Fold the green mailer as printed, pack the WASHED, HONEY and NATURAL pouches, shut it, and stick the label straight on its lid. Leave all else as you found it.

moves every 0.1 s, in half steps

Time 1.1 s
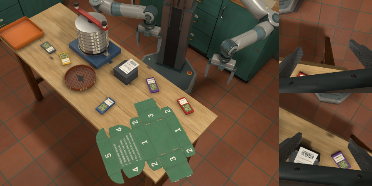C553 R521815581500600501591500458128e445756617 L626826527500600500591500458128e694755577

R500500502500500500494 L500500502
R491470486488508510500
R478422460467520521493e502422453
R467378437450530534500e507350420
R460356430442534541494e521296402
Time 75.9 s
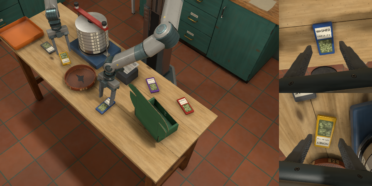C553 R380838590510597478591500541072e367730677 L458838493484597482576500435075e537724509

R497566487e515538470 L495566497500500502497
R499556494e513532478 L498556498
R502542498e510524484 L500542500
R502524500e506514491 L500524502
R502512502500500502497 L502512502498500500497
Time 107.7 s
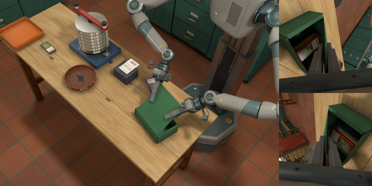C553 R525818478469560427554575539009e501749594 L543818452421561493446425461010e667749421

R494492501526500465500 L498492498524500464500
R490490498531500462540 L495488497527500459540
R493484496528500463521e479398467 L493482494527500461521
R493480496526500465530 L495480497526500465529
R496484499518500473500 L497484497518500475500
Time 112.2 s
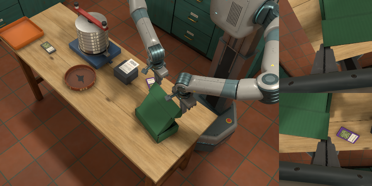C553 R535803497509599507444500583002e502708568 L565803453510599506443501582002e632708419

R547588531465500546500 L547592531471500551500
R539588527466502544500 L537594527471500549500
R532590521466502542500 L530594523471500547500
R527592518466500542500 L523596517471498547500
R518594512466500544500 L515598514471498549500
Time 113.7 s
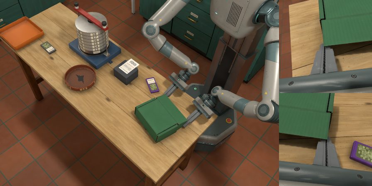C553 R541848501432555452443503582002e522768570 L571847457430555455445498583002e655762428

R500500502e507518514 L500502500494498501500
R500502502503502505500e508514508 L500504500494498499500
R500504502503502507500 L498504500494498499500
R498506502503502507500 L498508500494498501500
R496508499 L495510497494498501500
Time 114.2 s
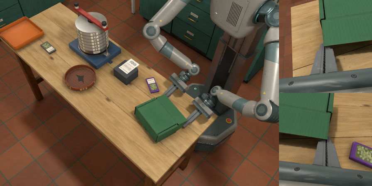C553 R540848501430554453444500583002e524771571 L571847457431554452444500583002e654764429

R493506494501500504500 L491510496
R488504491499500504500 L485506493498500502500
R486502489 L484504490
R488500489 L484504490
R492500492
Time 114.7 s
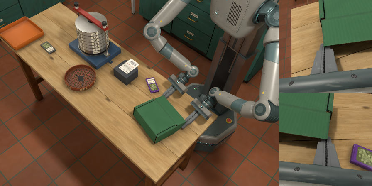C553 R537849500429552454445498583002e524771571 L568848455430552451443502582002e653764430

L492504498
hold
hold
R504500501 L499504504
R505500503 L501504504502500500500
hold
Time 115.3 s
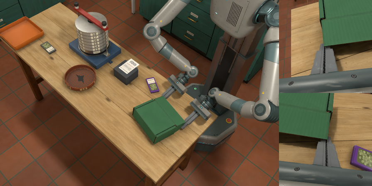C553 R537849499428552454445498583002e524771571 L568848454430552451444501583002e653764430

L499504504502500500500
R502500500
R498500500 L496504501
R497500497 L494504501
R497500497 L494504499
R497500497502500500500 L494504499
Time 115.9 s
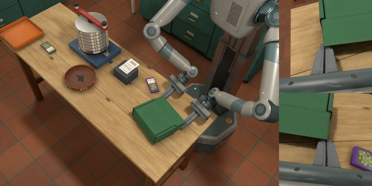C553 R537849499428552453444498583002e524771571 L567848454430552452443500582002e653764430

R497502497 L493504496498500498500
R495502497 L491506496
R493502494 L489506495
R491504494 L487506493
R490502492 L485506493
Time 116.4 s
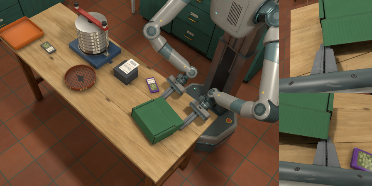C553 R535849498428552454445498583002e524770571 L566848453430552451444501583002e652764430

hold
hold
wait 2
R500502498 L498506502502500500500
hold
L496506501504500501500
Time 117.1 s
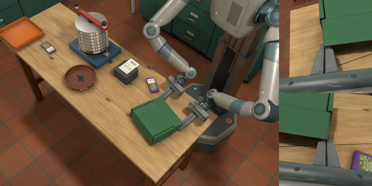C553 R534849498428552454445497583002e523770571 L565848452429552451444501583002e652764430

R500502498
L496506501504502501500
R498502498 L494506501
R498502498500498498500
L496506501502500500500
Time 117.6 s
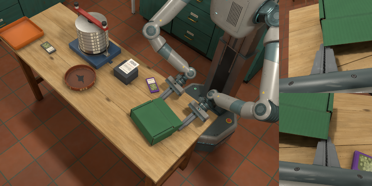C553 R533849497428552453445498583002e523770571 L564848452428551453444498583002e652763429

R500504498 L496506501
R498504498500500498500 L494506501502500500500
R497504497 L492506498
R495504495 L490506498
R493504494 L491506496500500498500
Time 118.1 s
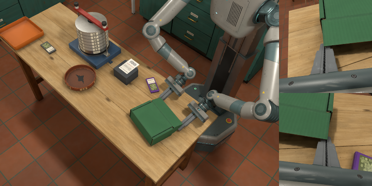C553 R532849496428551453445498583002e523770571 L563848452428551453444498583002e652763429

R493504494 L491506496
R495502495500498498500
hold
L498508502
hold
R502504500
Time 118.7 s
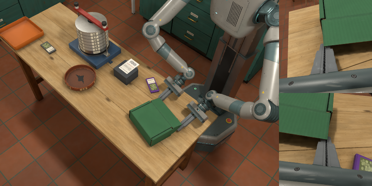C553 R531849496428551453444498583002e523769571 L562848451428551453444498583002e651763429

hold
R498504498 L496508499
R495504495 L491508496501500496500
R492504492 L489508495
R492504492 L489508495
L493508496
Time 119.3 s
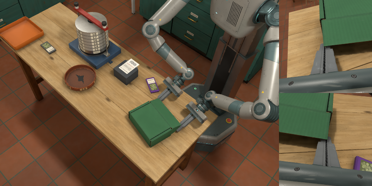C553 R530849495428551453444499583002e522769571 L561848450428551452444499583002e651763429

L494508499
hold
hold
L498508502500500498528
hold
L498504500500500498500
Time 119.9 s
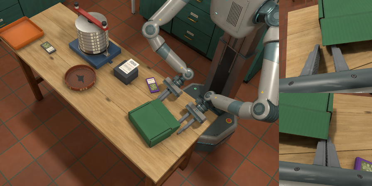C553 R530849494428552453444499583002e522769571 L560849450428551453444499583030e650763430

hold
L505496503503500495500
L526474514513500476500e498450471
L547446529528498457507e496408452
L549420537542490448500e487382446
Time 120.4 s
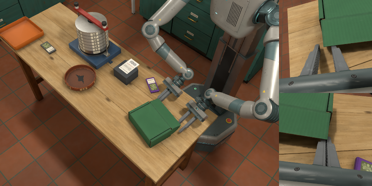C553 R530849494429552453444499583002e522769571 L563845451435562456444499583035e650756426

L537410539551478452518e477382456
L507412534557456465500
L479426530560436480515
L460444526558418488500
L448454523555412493512
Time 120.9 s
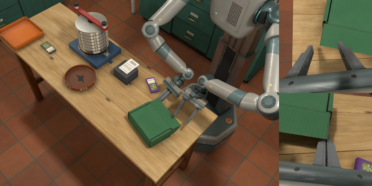C553 R530849494429552453444499583002e522768571 L564829458465590473418485555068e643739420

L438468521550408495500
L428484521546406496512
L420500521540402496500
L413512522534402495508e416532545
L418532521528408494500
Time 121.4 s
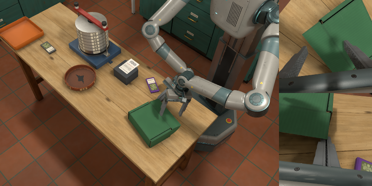C553 R530849494429552453444499583002e522768571 L548825462483598487404481481100e629742426

L426554519524420495500
L452558514517446498500
R500504502500500498528 L476550507
L494530501
hold
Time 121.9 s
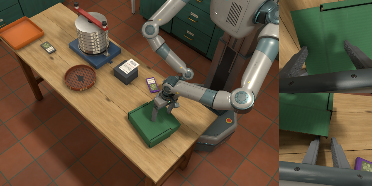C553 R530849494429552453444499583030e522768571 L538835464490599494418488445100e620750434

R500502502500500500500
R501500504500500498500
R523478517512500480500
R550446535526502455508e444432514
R542414540534498436500
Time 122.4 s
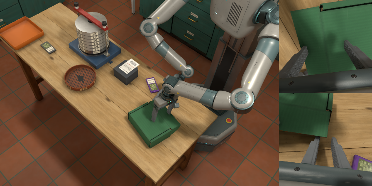C553 R533846497435562457444499583038e518764572 L538835464490599493418488445100e620750434

R514400538532492429514
R465406527521488431500 L500508502495500505500
R427412515508486434513 L502522502489500512500
R406432508499484438500 L500516502488500520500
R398438500494484441508 L500516502488502520497
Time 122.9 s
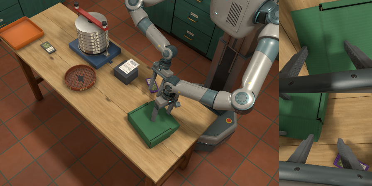C553 R528829502473590466441512580065e497737592 L537836464486599490418483445100e621751434

R397444476490488451500 L498516500488502520500
R396452443487490464504 L497518497485502521500
R403464409486492481500 L497518497485502521500
R414478387484494497503 L497516497485502521495
R427486374483496504500 L497516497487502522500
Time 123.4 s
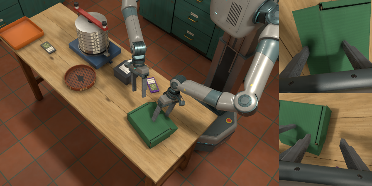C553 R504818489503590457441536572080e494726596 L536838463470593479423464448092e626755433

R439494368484498509500 L497516497487502522496
R460502364486500507500 L497514497490502518500
R487510360 L498512498
R512518359495500503500
R527522358
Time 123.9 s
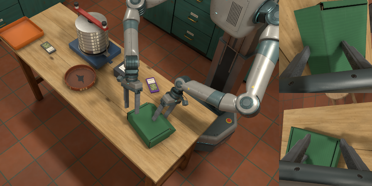C553 R497818459501586449439541568080e502732574 L536838463460588474427452451087e629759434

R528520389
R522514435
hold
hold
R502502502
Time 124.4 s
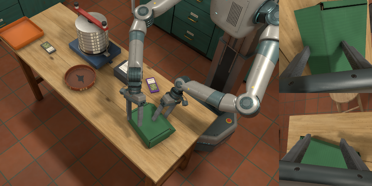C553 R500820445501586449439541568080e511737560 L535839463460588474427453451088e629759434

hold
R505526489
R509566469500498500500e552542450
R511590459
R506586462500498502500
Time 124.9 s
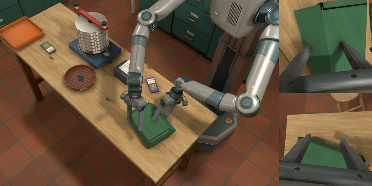C553 R501829441502586449438541567080e518742553 L535839463460588474427453451088e629759434

R500572473
R496562479
R499556485 L499508496500500498500
R505544495 L494504489504498491500
R508530502 L490506481501498496504
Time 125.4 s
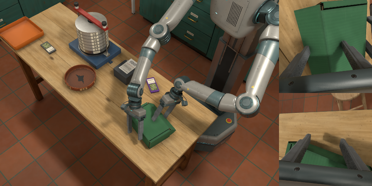C553 R502842436501586449438541567080e535752542 L535839463462589475426455450088e628758434

L484510478489498514500
R503506505500500500500 L483514482477500530496e523532509
L480514481471500541500e530544515
L481510484473500537485
L483504484482500525500
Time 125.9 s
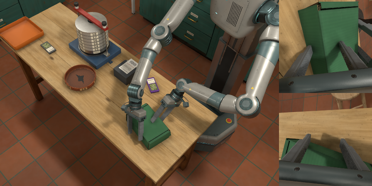C553 R502843436501586449438541567080e536752541 L531839459448577464437436456074e632763436

L486506489
L485504486
R505504503
L490504490
hold
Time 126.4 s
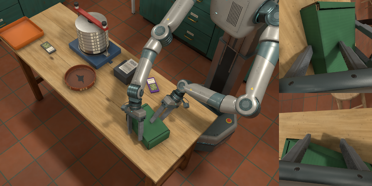C553 R502843436501586449438541567080e536752541 L530840458445574462440433457073e632765436

hold
hold
hold
L509490504503502495505
R505500505 L524474513507502487500
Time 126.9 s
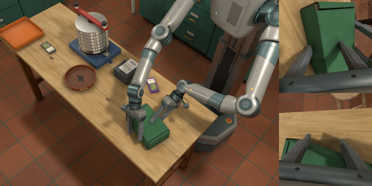C553 R502843436501586449438541567080e536752541 L530840458445574462439433457078e632764436

R497478512 L527456518
R491450523 L523446515504500493500
R485426533 L514438511
R485416542e403438571 L510434510
R490414547 L507446506e495470485
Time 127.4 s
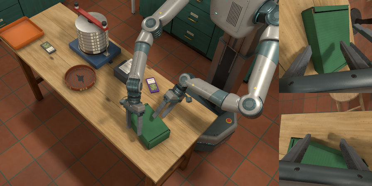C553 R499833441500586449438540567080e521746552 L534828461449578465436438455078e632758432

R491412549 L505468503
R494426572501508494500 L503488503
R497450606500522490500
R498472639501536484497
R503482656500542482500
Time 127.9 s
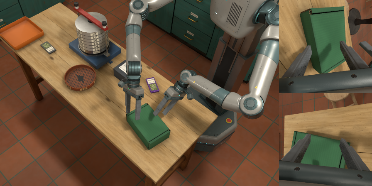C553 R498820458498586449447542573077e503733573 L534824461449579465435438455078e632756431

R504482661500546480500e442470645
R506484661500546480500e455482650
R504484661500546480500e467490650 L500498490511490505487
R504486661500546480500e479498653 L494492470532470513500
R502486660500546480497e489500653 L492488451551452519476
